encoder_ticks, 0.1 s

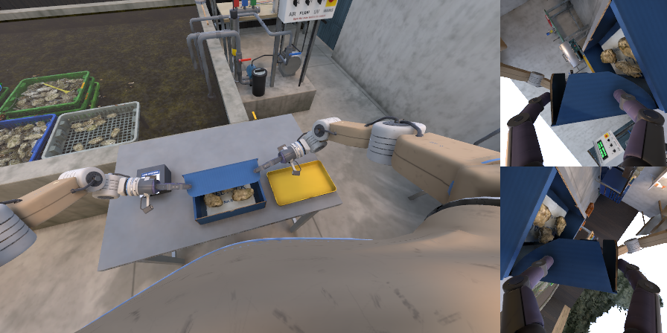R joints 53 30 -85 47 -48 62 -19, 380 -126 181, -12 96 -25, -49 16 86, 98, tips 0 -56 146, 0 58 146. L joints 53 30 -86 47 -47 63 -18, 380 124 182, -13 -96 -24, 50 14 -86, 97, tips 0 56 146, 0 -57 146. Torso joints 665. Base. Camera 82 -18 720, 51 -14 -85, -26 -97 0
2649,2388,1084,2584,1499,2755,1835,98,0,-56,146,0,58,146,2650,2386,1073,2582,1516,2767,1840,97,0,56,146,0,-57,146,665,0,0,2048

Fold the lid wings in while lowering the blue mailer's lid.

2614,2424,1105,2664,1540,2683,1757,83,0,-57,146,0,53,147,2622,2422,1091,2666,1550,2690,1765,94,0,56,146,0,-54,146,665,0,0,2048
